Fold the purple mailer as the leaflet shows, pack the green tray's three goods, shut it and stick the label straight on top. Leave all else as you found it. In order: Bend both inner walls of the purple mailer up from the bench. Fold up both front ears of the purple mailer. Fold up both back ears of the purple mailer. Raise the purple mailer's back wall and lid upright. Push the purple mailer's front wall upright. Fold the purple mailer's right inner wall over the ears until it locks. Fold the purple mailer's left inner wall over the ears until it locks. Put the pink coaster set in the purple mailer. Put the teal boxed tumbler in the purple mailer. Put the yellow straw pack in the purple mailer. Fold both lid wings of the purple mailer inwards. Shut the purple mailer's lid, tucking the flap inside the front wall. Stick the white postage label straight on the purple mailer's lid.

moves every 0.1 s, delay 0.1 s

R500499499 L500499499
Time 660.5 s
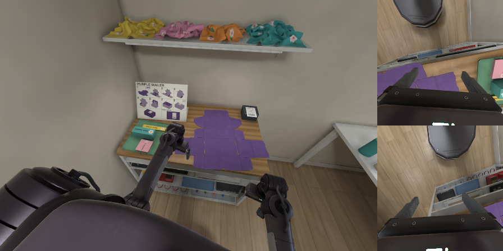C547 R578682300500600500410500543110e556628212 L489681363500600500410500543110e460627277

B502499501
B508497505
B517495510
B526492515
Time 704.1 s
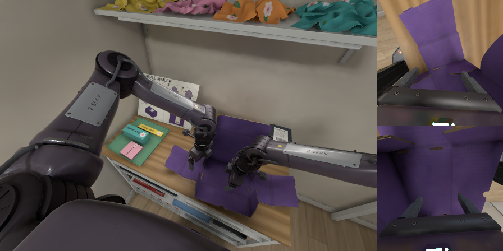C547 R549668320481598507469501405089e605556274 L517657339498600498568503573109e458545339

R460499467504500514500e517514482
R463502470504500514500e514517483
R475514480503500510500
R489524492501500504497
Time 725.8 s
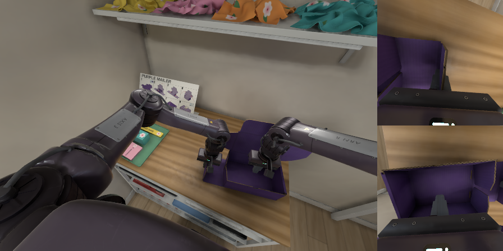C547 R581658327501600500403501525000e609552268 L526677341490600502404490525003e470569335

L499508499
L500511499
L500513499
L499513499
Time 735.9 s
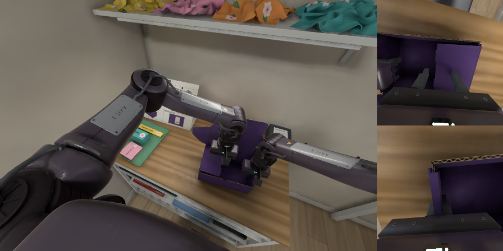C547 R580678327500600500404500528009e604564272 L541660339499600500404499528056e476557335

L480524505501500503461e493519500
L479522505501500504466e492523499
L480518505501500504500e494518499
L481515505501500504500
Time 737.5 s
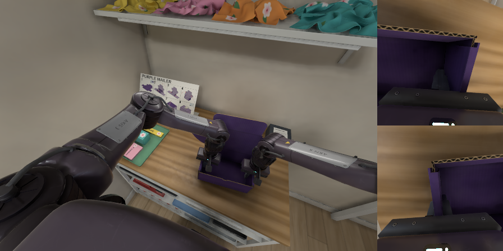C547 R579678328500600500404500528009e604565273 L525679344489599503405489529000e471571335

hold
hold
hold
hold
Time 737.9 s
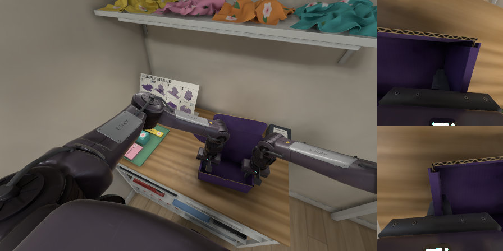C547 R579678328500600500404500528009e604565273 L525679344489599503405488529000e471571335

hold
R501504498500500500510 L498509499
R501503498500500500511 L502506498
R501502498 L504502497
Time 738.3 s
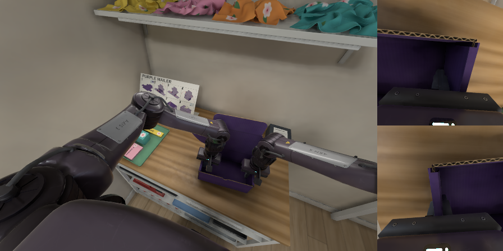C547 R580678328500600500404500528011e604565273 L526679344489599504405488528000e472571335

R501501498500500500519 L507495497
L507476497
R501497498 L504455498500501499500
R501483498 L500445499501501499500e489470507
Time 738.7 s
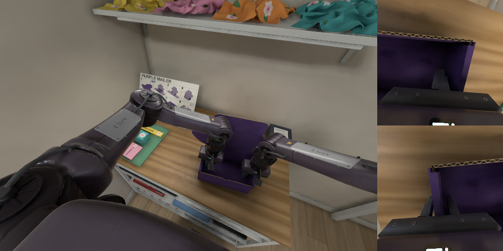C547 R579678326500600500404500528030e604564271 L527672343490599503405489529000e471569334

R499468498 L497447499501501499516e490470506
R499460498e507478497 L488458501501502499500e485473505
R499460498e505476497 L476472503500502499540e476476504
R499460500e504476497 L462487507500501499540e466483503
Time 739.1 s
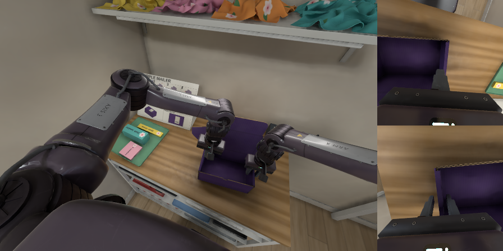C547 R579662326500600501404500528030e608554269 L522650344492600505405491531003e459553338

R500464499 L451499509500501500540e457492500
R506471496499496500500 L447503510500501500540
R512480491499491500500 L447503510500501499540
R519488488500486500500 L449503510501501499540
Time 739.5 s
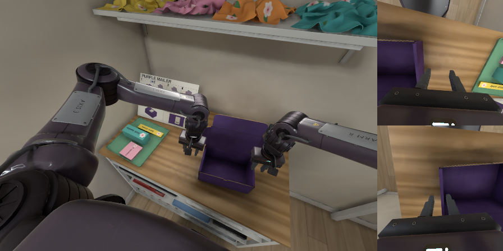C547 R582650325500600500403500524030e611548266 L503650347493600505406492532053e444551337

R523494485500483500500 L449504509501502499540
R525497484500482500500 L449504510501503499535e457500483
R525497484500482500500 L450505511502503498500e459499480
R524497485500482500500 L449506512502503498500e459501476
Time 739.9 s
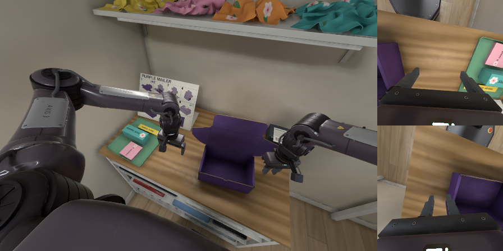C547 R593647319500600500400500495030e618543257 L477653353496600507407494536110e417551328

R524497485500482500500 L449506511502504498500e462503474
R523496486500482500500 L450505511502504498500
R520496487500482500500 L450505512502504498500
R518496489500482500500e507500487 L450506512502504497500
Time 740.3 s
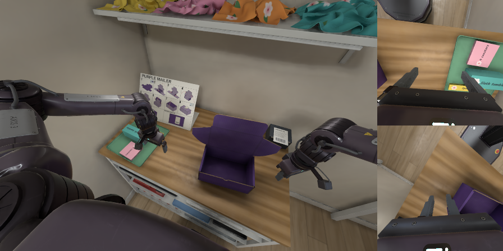C547 R603645313500600500405500467030e622540250 L455655359500600510409496542110e400553314

R515495492500482500500 L449506512502504497500
R512494495500482500500 L450506512502504498500
R509494497500482500500 L450506512502504498500
R507494498500482500500 L450505512502503498500
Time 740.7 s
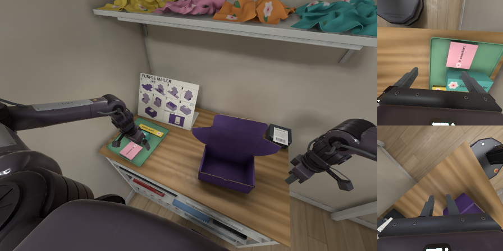C547 R608643311500600500416500445030e624540247 L435658364504599512411498546110e393554305

R505494499500482500500e501503499 L453505510501503498500
R505493500501483500500 L472502506501502499500
R505494499500483500500 L492500501501501500500
R506494499500482500500
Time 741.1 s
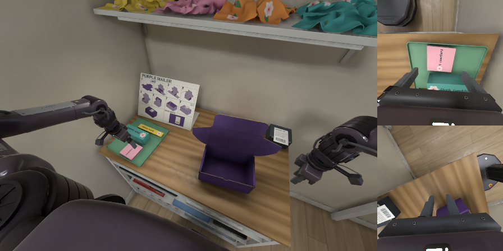C547 R611640311500600500434500425030e625539245 L419660368508599513413500550110e389555298

R506494500500482500500
R505493500500482500500
R504493499500482500500e501502499
R505493499501482500500
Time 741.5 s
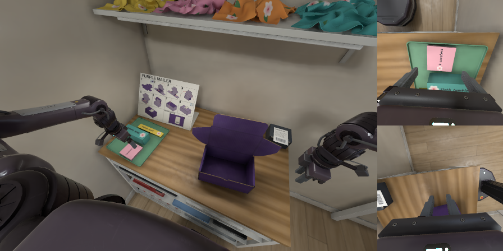C547 R613638312500600500458499409030e624537245 L419660368507599513413500550110e389555298

R505494499500482500500
R505494499500482500500
R505493500500482500500
R505493500500482500500
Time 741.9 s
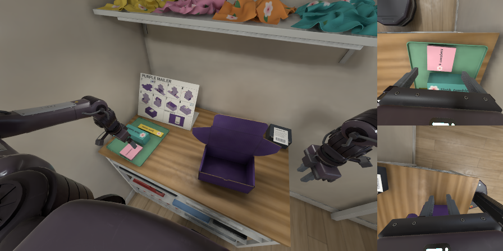C547 R615635312500600500485500401030e624536244 L419660368507599513413500550110e389555298

R505493499500483500500
R505493499501483500500
R505493499501482500500
R505494499500482500500
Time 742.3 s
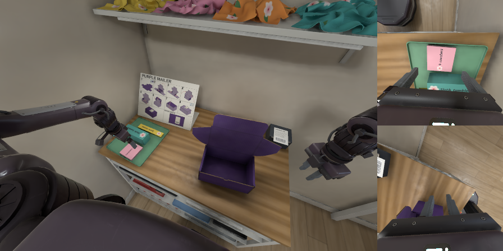C547 R617632312500600500512500401030e624534243 L419660368507599513413500550110e389555298

R505494500500483500500e499501503
R503496499500490500500e500503502
Re500502502
hold
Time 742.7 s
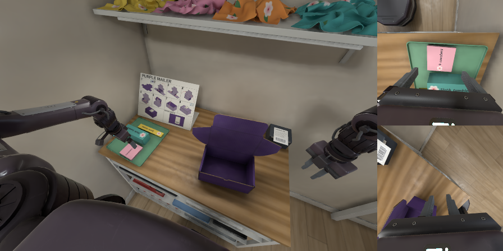C547 R618630312500600500531500405030e624534243 L419660368507599513413500550110e389555298

hold
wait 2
L501498498
hold
hold
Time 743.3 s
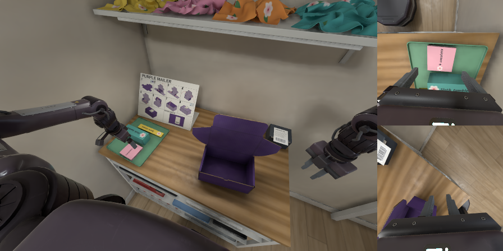C547 R618630312500600500531500405030e624534243 L420660368507599513413500550110e389555298

hold
L500514498
L500529498
L500534498
L500532499
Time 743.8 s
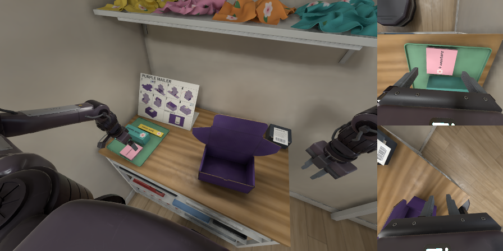C547 R618630313500600500531500405030e624534243 L419666368507599513413500550110e390556301

L500527498
L501520498
L501510498
hold
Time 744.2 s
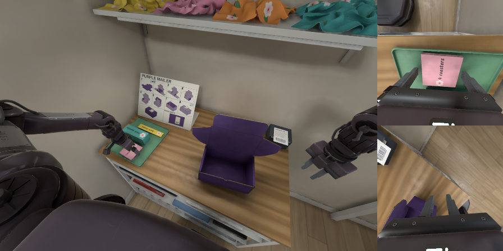C547 R618630312500600500531500405030e624534243 L420680367507599513413500550110e395558307

L500499499
L500499499501500500496
hold
hold
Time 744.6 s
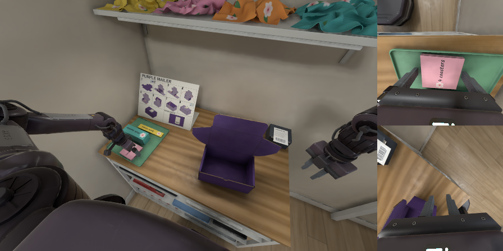C547 R618630312500600500531500405030e624534243 L419680367507599514413499550110e395558307

L501498499
L501498499500500500496
hold
L500499499500500500496
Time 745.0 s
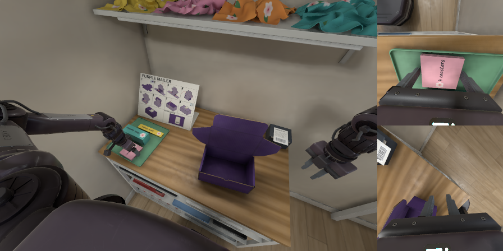C547 R618630312500600500531500405030e624534243 L419680367507599514413500550102e395558307

hold
L500499499500500500496
hold
L501499499500500500496
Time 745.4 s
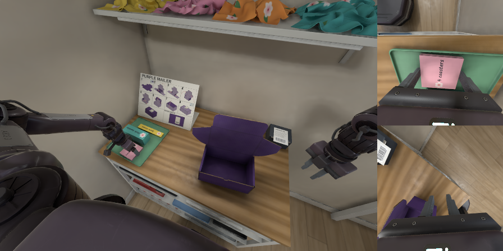C547 R618630312500600500531500405030e624534243 L419680367507599514413500550095e395558307

hold
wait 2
L500480499
L501461499
L503454497
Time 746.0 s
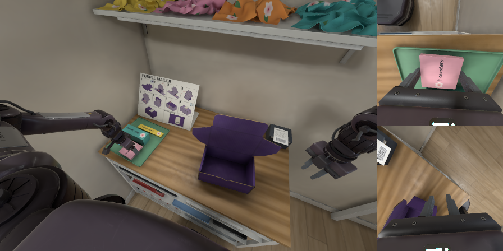C547 R618630312500600500531500405030e624534242 L419674367508599514413500550095e394557305

L507459496500501500500
L520470494500507500500
L533480492500514500500
L542487490500517500500
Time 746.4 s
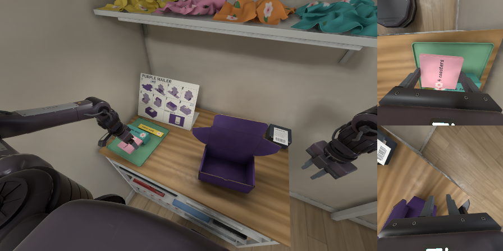C547 R618630313500600500531500405030e624534243 L426659366509599513417500556095e389555298

L547491488500518500500
L548493486500519500500
L548492486500519500500
L548492486500519500500
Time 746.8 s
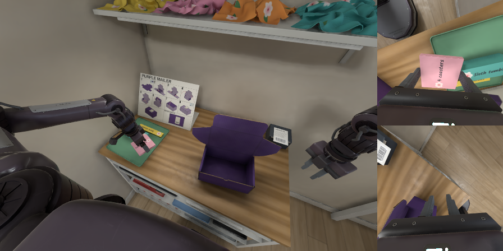C547 R618630312500600500531500405030e624534243 L449655360512599510439499579095e393555305

L548492487500518500500
L548492487499518500500
L548492487500519499500e524496528
L548493487500519499500
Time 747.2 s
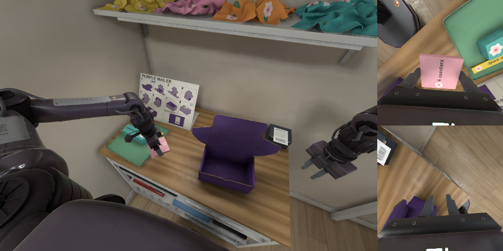C547 R618630312500600500531500405030e624534243 L470652355514599506465500594095e401554315

L548493487500518500500
L548494486500516500500
L549495486500515500500
L549497486500512500500e541498525
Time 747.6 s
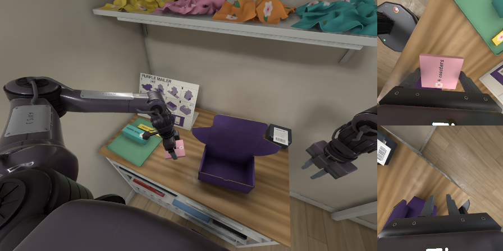C547 R618630312500600500531500405030e624534243 L489650350515599502487500599095e411553324

L550498487500510499500e544498521
L551499487500510499500e546500519
L551500485500509500500
L551500486500509500500
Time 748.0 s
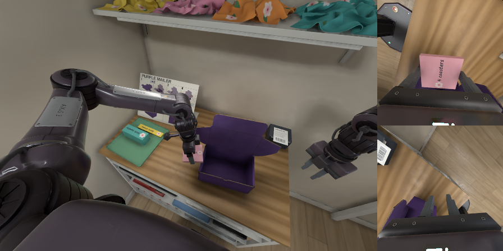C547 R618630312500600500531500405030e624534242 L511650344515599499504500600095e430553334

L551500486500509499500
L551500486501509499500
L550500486501510500500e553501501
L550499487500510500500e554499497
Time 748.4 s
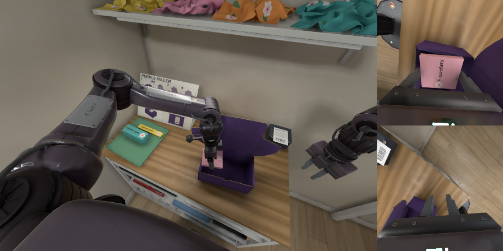C547 R618630312500600500531500405030e623534242 L535650338515599497518500598095e452555338

L547499488500509499500
L528499492
L507499497
hold
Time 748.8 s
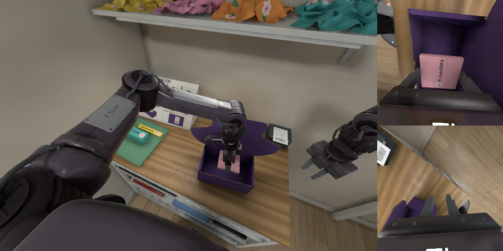C547 R617630312499600500531500405030e622534242 L550650335515599496528500596095e470555336

L496499500500500500500
hold
L500502499500500500490
L500517500
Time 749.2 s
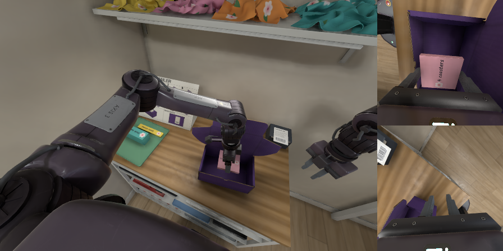C547 R618630312499600500531500405030e623534242 L551651335515599495528500596095e471556336

L499534501
L498542500
L498542501
L498537501e512519494
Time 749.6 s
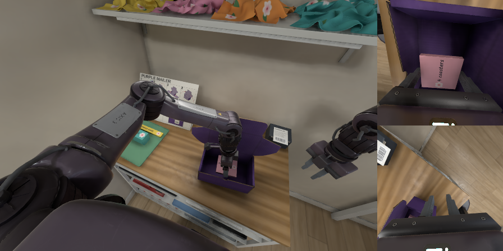C547 R618630312499600500531500405030e623534242 L551666335515599495528501596094e473563335

L499530500
L499521499
L498515499501500500512
L498507499
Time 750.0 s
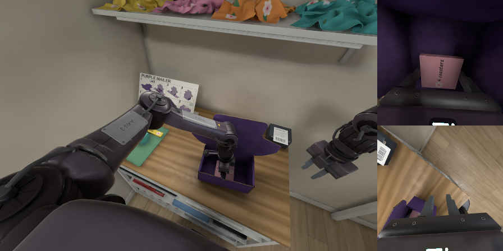C547 R618630312499600500531500405030e623534242 L550678336515599496528500596094e476570333

hold
L499499500
hold
hold
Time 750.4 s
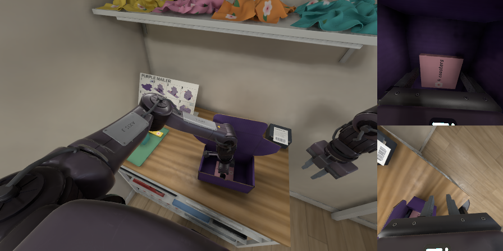C547 R618630312499600500531500405030e623534242 L551679336515599496528500596106e477571332

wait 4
L497499500
hold
hold
hold
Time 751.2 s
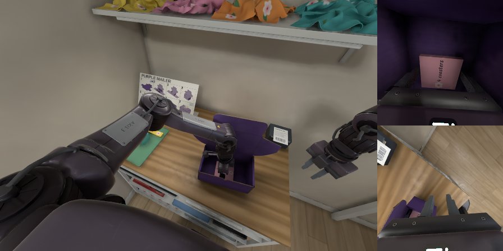C547 R618630312499600500531500405030e623534242 L550679336515599496528500596106e476571332

L498477499
L498455499
L498447499e490471507
L496449498499500500497e493472506
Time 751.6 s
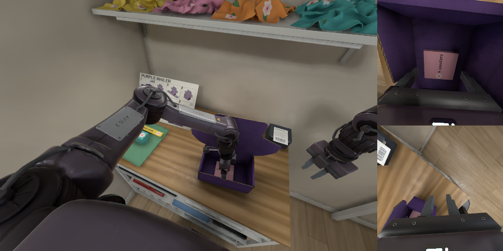C547 R618630312499600500531500405030e623534242 L550667335515599496528499596106e473566334

L489458501e486475505
L477471504500501501500e479482505
L464484508
L453495510500501502493
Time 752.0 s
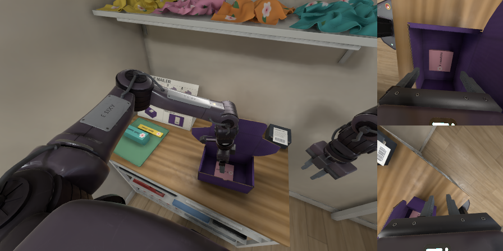C547 R618630312499600500531500405030e623534243 L540651337514599496529500596103e461554338

L448499512500501502500
L448500512501501502496
L449500511501501502500
Re499501503 L449500511501502501496e461494494
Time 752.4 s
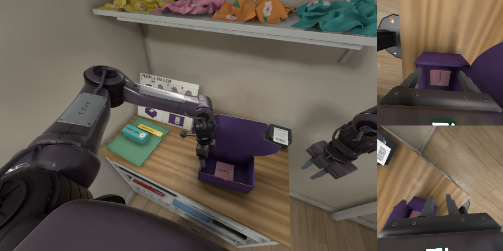C547 R618630312499600500531500405030e624534242 L521651342512599497530499595092e447553337

L449500511500502501500e461494491
L449499512500501502496e465497489
L450500513501501502500e468496488
L451501515501501502500e470497487
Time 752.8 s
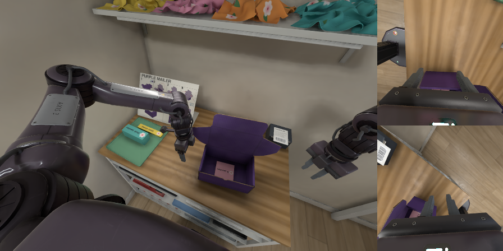C547 R618630312499600500531500405030e624534242 L496651348509600498532499595084e425550332

L452502518501501503500
L453503521501502504500
L455502524502503504500
L456503525502503504500
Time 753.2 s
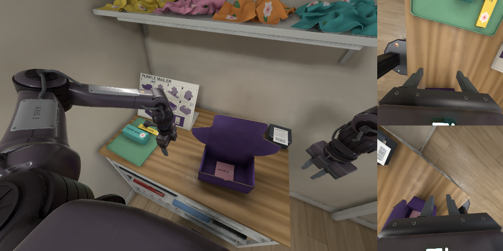C547 R618630312499600500531500405030e624534243 L478652357505600499535499594084e416550327

L456504527502503504500
L456504527502502504500e497498497
L456504527502502504500
L457503528502503504500
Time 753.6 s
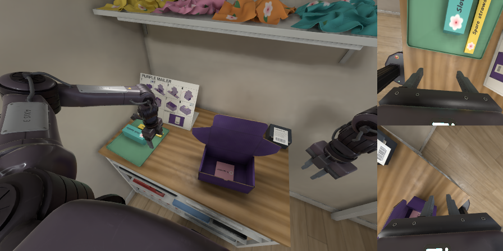C547 R618630312500600500531500405030e624534242 L458654369499600501538499592084e411550323

L457504527502503504500
L456504527502503504500
L456504528502503505500
L457503528502502505500
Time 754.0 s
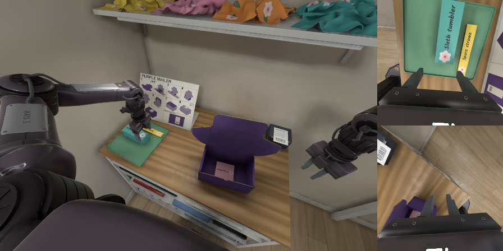C547 R618630312500600500531500405030e624534242 L436657383493600504543500590084e410551323

L458503527502502504500
L461503525502503504500
Re499502504 L475501515e508508505
hold
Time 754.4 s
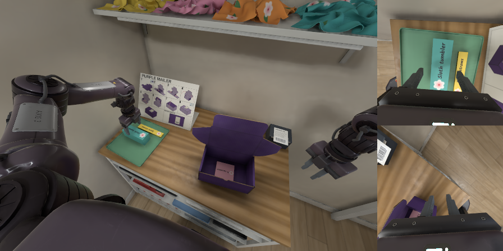C547 R618630312500600500531500405030e624534242 L421658393488599506546501589084e413553325

hold
hold
hold
hold
